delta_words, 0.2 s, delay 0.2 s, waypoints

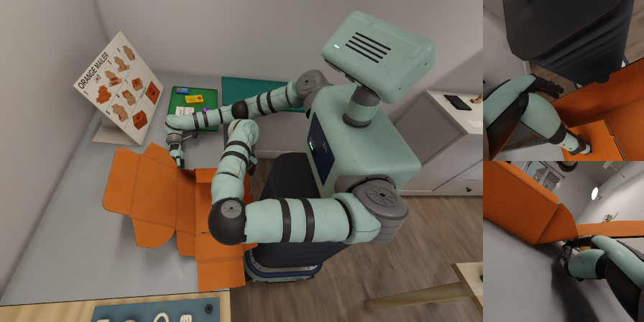R -138 730 502, 24 79 -57, -5 -57 -82, 0, tips 27 65 80, 24 93 102, 5 34 53. L 91 642 456, -36 91 -19, -81 -41 -42, 81, tips 13 8 103, 18 -89 104, 3 -90 105. Base. Camera 1486, 11 78 62, 99 -14 0

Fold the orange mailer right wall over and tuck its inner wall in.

R left 1 tipaway 0t500501499i500500500m499500500 L right 1 away 1 ccw 1t500497501i500500500 B500500500
